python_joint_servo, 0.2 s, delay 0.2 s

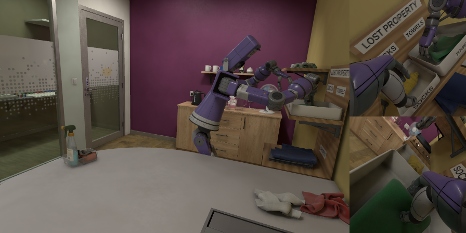R joints 91 24 -44 73 79 -83 -43, 601 -72 394, 21 1 -98, 21 98 5, 36, tips 14 19 124, 21 71 125, 4 71 125, -13 71 122. L joints 95 49 -41 111 76 -87 22, 497 151 502, 15 -9 -98, -83 52 -18, 46, tips 15 -16 124, 21 -78 125, 4 -77 126, -13 -78 121. Torso joints 493. Base. Camera -28 -1656 617, -18 96 -22, 98 20 4
right.servo_j([1.581, 0.425, -0.766, 1.282, 1.383, -1.447, -0.754])
right.gripper.move(0.036)
right.move_thumb(0.014, 0.019, 0.124)
right.move_index(0.021, 0.071, 0.125)
right.move_middle(0.004, 0.071, 0.125)
right.move_ring(-0.013, 0.071, 0.122)
left.servo_j([1.661, 0.854, -0.718, 1.945, 1.329, -1.512, 0.387])
left.gripper.move(0.046)
left.move_thumb(0.015, -0.016, 0.124)
left.move_index(0.021, -0.078, 0.125)
left.move_middle(0.004, -0.077, 0.126)
left.move_ring(-0.013, -0.078, 0.121)
torso.move(0.493)
base.move(0.000, 0.000, 0.000)

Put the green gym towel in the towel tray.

right.servo_j([1.583, 0.418, -0.769, 1.279, 1.380, -1.445, -0.750])
right.gripper.move(0.050)
right.move_thumb(0.015, 0.012, 0.124)
right.move_index(0.021, 0.075, 0.125)
right.move_middle(0.004, 0.076, 0.125)
right.move_ring(-0.013, 0.076, 0.122)
left.gripper.move(0.047)
left.move_thumb(0.015, -0.017, 0.124)
left.move_index(0.021, -0.077, 0.125)
left.move_ring(-0.013, -0.077, 0.121)
